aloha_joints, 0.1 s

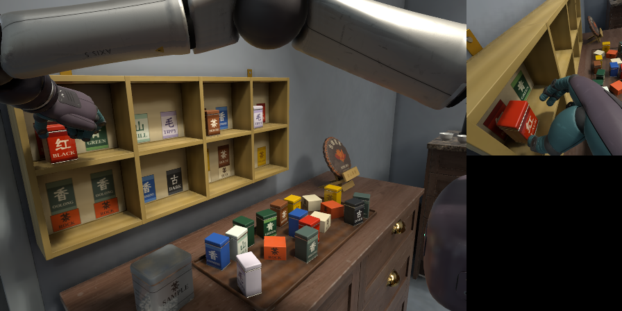R joints -27 67 47 43 78 -95 -13, 709 330 1182, 79 0 -61, 0 -100 0, 57, tips 15 10 125, 23 83 125, 6 83 125, -10 40 66, -22 39 59. Torso joints 797. Base. Camera 99 472 1241, 70 -68 -22, -70 -71 -4
[-0.478, 1.172, 0.820, 0.744, 1.357, -1.665, -0.221, 0.60, 0.015, 0.010, 0.125, 0.023, 0.083, 0.125, 0.006, 0.083, 0.125, -0.010, 0.040, 0.066, -0.022, 0.039, 0.059, 0.797, 0.000, 0.000, 0.000]

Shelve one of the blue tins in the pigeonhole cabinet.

[-0.271, 0.995, 0.885, 1.213, 1.372, -1.548, -0.111, 0.68, 0.015, 0.006, 0.124, 0.023, 0.087, 0.125, 0.006, 0.088, 0.125, -0.010, 0.040, 0.066, -0.021, 0.039, 0.059, 0.797, 0.000, 0.000, 0.000]
